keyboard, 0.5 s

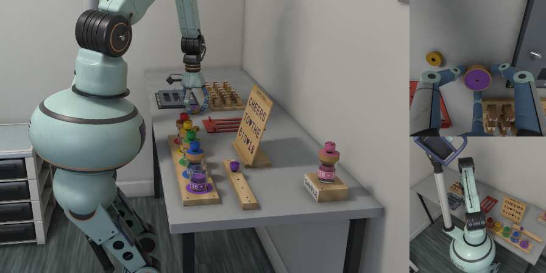R -41 572 1751, 0 100 0, 36 0 93, 53, tips 0 -34 146, 31 17 147, -30 17 147. Base. Camera 594, 0 37 93, 100 -1 0

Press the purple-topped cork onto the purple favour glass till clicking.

> d1 r1 s1 x24 thumb 0 22 -8 index -27 -15 -12 middle 27 -16 -13
